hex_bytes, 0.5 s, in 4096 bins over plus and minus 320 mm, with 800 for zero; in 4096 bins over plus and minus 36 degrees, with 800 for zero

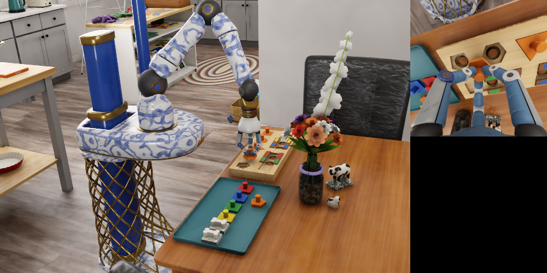R 129 792 1620, 0 100 0, 94 0 35, 11, tips 0 -13 146, 13 7 146, -11 7 145. Base. Camera 1604, -2 41 91, 100 6 0

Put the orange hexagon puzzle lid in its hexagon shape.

8C4857835800808820FFF8008117FE7EE7F87F68078017FC800800800
